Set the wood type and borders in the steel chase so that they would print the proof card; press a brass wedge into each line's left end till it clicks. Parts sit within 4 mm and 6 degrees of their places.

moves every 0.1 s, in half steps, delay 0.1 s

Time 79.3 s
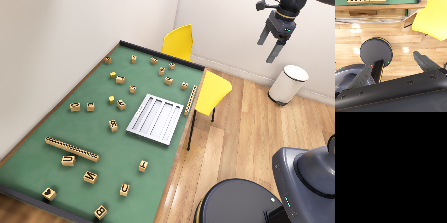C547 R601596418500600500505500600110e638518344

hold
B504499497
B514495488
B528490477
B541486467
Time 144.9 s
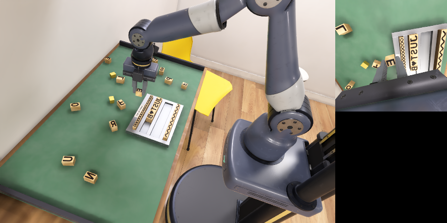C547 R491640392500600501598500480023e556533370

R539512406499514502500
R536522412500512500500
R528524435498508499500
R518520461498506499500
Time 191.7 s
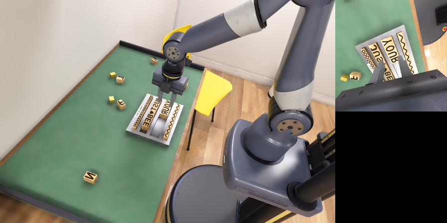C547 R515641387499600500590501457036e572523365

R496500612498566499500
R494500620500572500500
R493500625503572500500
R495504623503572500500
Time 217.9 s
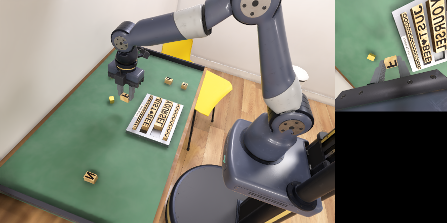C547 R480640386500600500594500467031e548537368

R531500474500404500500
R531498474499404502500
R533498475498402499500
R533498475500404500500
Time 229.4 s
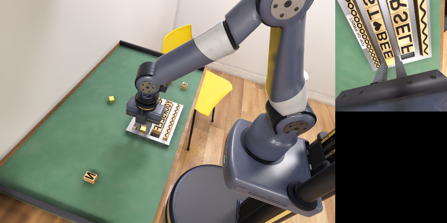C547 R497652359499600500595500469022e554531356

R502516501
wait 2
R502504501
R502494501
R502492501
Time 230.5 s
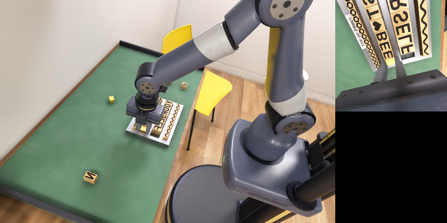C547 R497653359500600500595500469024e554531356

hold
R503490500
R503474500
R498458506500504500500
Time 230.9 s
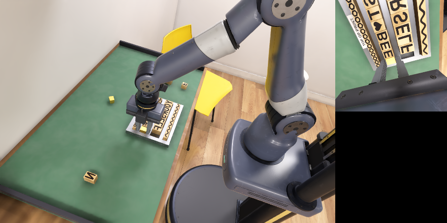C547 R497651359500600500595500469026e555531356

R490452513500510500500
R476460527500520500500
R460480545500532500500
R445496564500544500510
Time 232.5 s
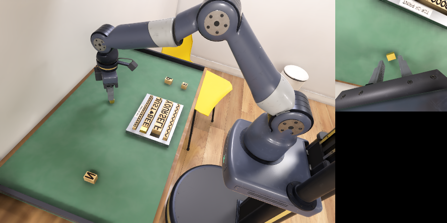C547 R463649396501600500531499405036e535552374

hold
hold
R503498500
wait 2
R504514498500496500500
R504528498500492500500
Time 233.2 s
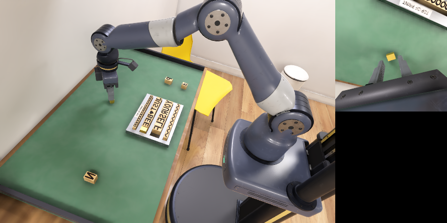C547 R463649395500600500532500405036e535552374

R504526498
R503516500502498501476
R503508500
hold
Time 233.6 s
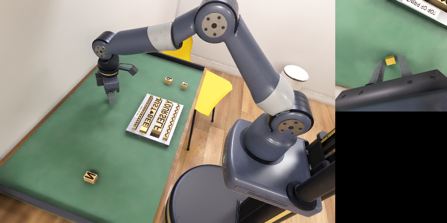C547 R464654395500600500535500406032e534554374

hold
hold
hold
R502496501
R502480501
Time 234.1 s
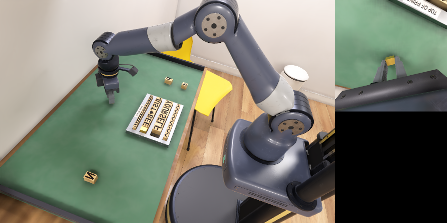C547 R464654395500600500535500406021e534554374

R503462500
R512446491499494502500
R525440479500486500500
R547448460500474500500
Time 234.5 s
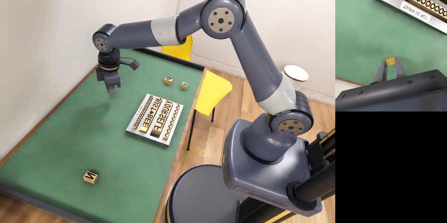C547 R465646394499600500538500407021e537550373

R566464442498464499500
R581480429498454499500
R593494421500446500500
R600500416500444500500
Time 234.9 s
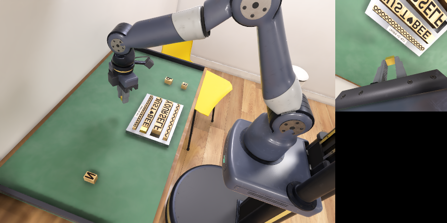C547 R479640381500600500563500423021e548537366

R600504416498444499500
R594514419498446499500
R588524424498448499500
R566524445500462500500
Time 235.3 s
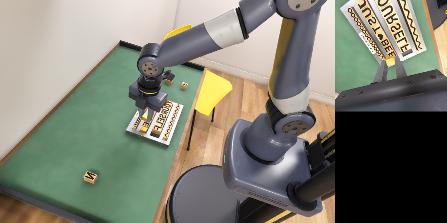C547 R500642362500600500589500455021e561527357

R542518467500478500500
R520510485498490499500
hold
hold
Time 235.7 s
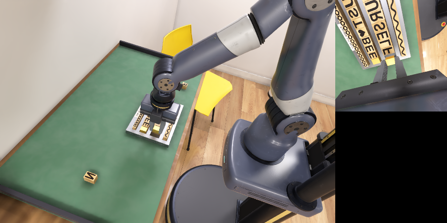C547 R508646356500600500595500469021e565525354

hold
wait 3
R499500502
hold
hold
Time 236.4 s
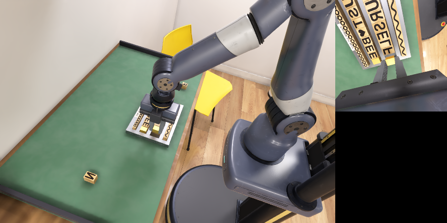C547 R507646356500600500595500469021e565525354

hold
R502510501
R502522501
R502526501
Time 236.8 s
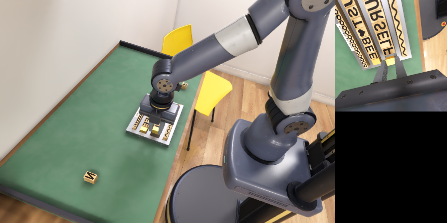C547 R507647356500600500595500469021e564526354

R503524500
R500520500
R502516501
R502514501
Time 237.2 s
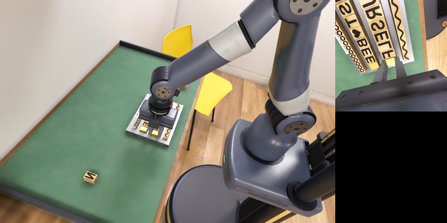C547 R507652356500600500595500469022e560528354

R502516501
R502518501
hold
hold
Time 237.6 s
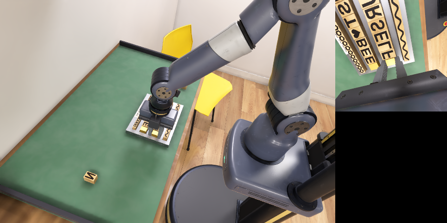C547 R507653356500600500595500469022e560528354

hold
R502504501
R502494501
R502492501
hold
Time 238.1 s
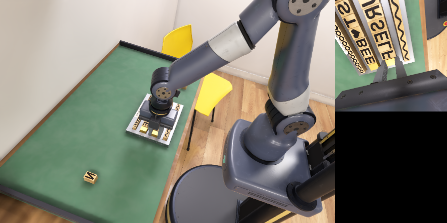C547 R507653356500600500595500469021e560528354

hold
R502492501500500500510
R502492501500500500505
hold
hold
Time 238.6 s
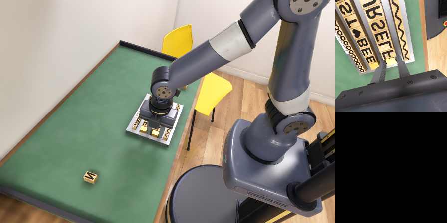C547 R507652356500600500595500469031e561528354

hold
hold
R502490501
R500474500
R500454500500500500512
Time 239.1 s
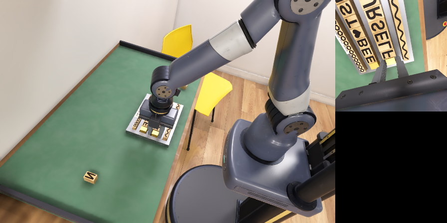C547 R507651356500600500595500469026e561527354

R502438501
R503430500500500500522
R503426500
R502426501500500500517
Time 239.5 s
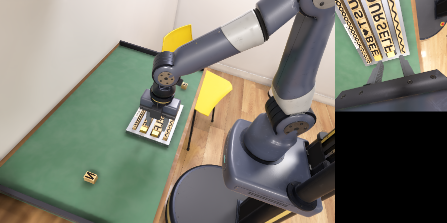C547 R507639356500600500595500469047e570523354

R502428501
R502436501500500500510
R500450500
R499468502
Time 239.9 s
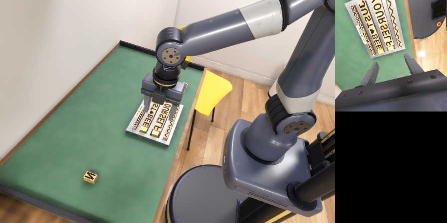C547 R508624356499600500595500469070e579520354

hold
R502496501
hold
hold
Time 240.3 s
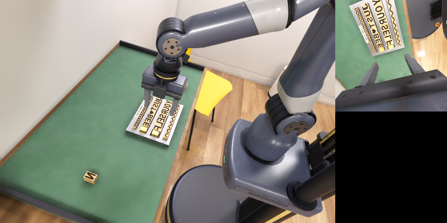C547 R507620356500600500595500469070e581519354

hold
hold
hold
hold
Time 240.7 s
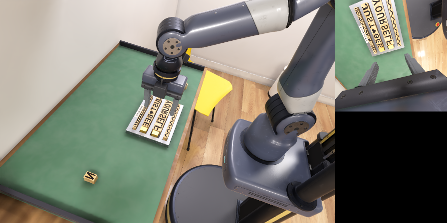C547 R507619356500600500595500469070e581519354

R502500501
hold
hold
hold
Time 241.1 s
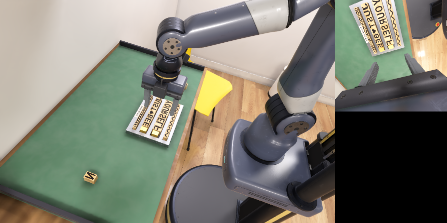C547 R507619356500600500595500469070e581519353

done
